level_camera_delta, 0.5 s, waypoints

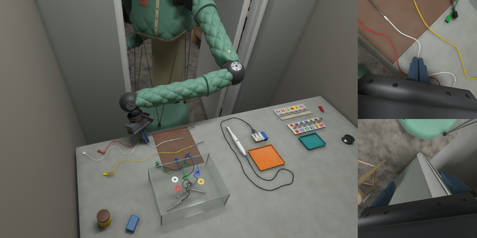R -343 1005 1344, 4 99 -16, 97 -8 -22, 110. L -99 863 673, 32 91 -25, -62 0 -78, 1. Camera 1678, 5 72 69, 100 -6 0

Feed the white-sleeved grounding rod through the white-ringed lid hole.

R500500500 L510460510500500500502
